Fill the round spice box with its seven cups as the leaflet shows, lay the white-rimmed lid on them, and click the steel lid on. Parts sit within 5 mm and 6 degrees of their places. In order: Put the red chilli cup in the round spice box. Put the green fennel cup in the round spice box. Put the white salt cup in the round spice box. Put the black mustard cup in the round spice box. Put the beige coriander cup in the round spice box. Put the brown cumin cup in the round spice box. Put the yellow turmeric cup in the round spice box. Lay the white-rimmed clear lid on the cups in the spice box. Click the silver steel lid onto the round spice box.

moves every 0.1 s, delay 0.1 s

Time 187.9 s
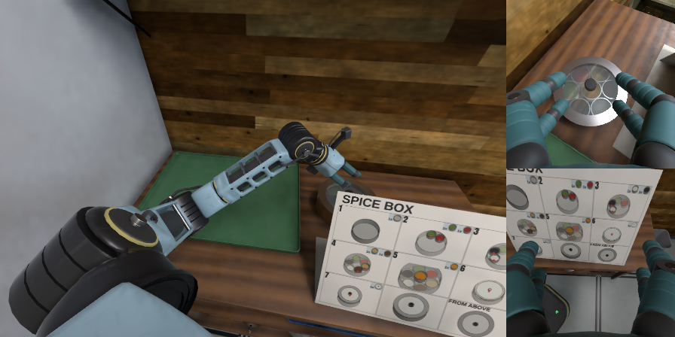C542 R604584262512567573599496487112t519434631i519566631m481566631r481434631e593591159 L563605364572564527535500406053t519535631i519465631m481464631r481535631e459602322 E545542

hold
hold
hold
hold
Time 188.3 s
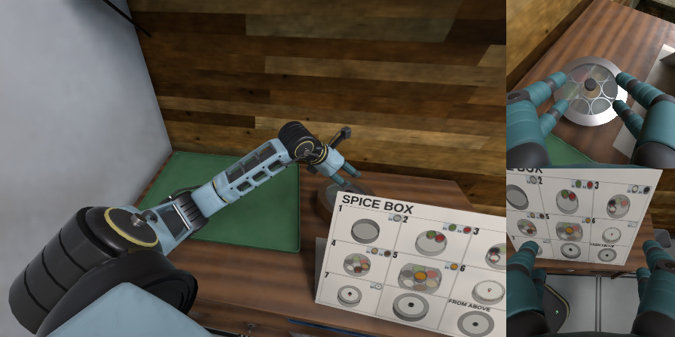C542 R603584262512567573599496487112t519434631i519566631m481566631r481434631e593591159 L563605364572564527534500406053t519535631i519465631m481464631r481535631e459602322 E545542

hold
hold
hold
hold
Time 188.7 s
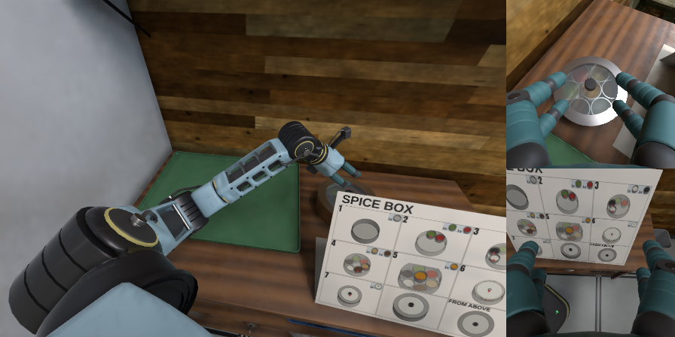C542 R603584262512567573599496487112t519434631i519566631m481566631r481434631e593591159 L563605364572564527534500406053t519535631i519465631m481464631r481535631e459602322 E545542

done
